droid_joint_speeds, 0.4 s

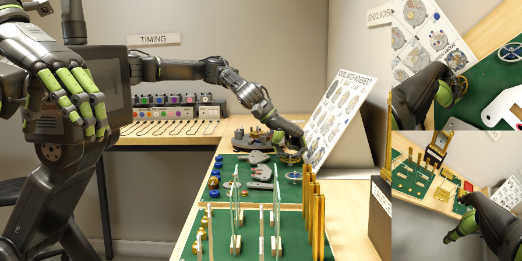R joints -17 79 59 115 86 -97 16, 350 -458 254, 0 0 -100, 100 0 0, 96, tips 15 -12 123, 21 106 124, 4 106 125, -13 107 122, -28 104 102. L joints 84 47 -99 102 43 -66 79, 565 219 18, 6 1 -100, -98 -19 -6, 0, tips 17 -36 106, 19 -54 108, 6 -44 65, -9 -40 57, -21 -40 52. Torso joints 429. Base. Camera 683 -835 344, -36 91 -21, 93 35 -5

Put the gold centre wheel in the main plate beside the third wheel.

[0.00, 0.00, 0.00, 0.00, 0.00, 0.00, 0.00, 0.00, 0.000, 0.000, 0.000, 0.000, 0.000, 0.000, 0.000, 0.000, 0.000, 0.000, 0.000, 0.000, 0.000, 0.000, 0.000, 0.03, 0.01, 0.02, 0.02, 0.04, -0.03, -0.02, 1.00, 0.000, -0.003, 0.000, 0.000, 0.000, 0.000, 0.000, -0.003, -0.005, -0.002, -0.002, -0.001, 0.000, 0.000, 0.000, 0.000, 0.000, 0.000, 0.000]
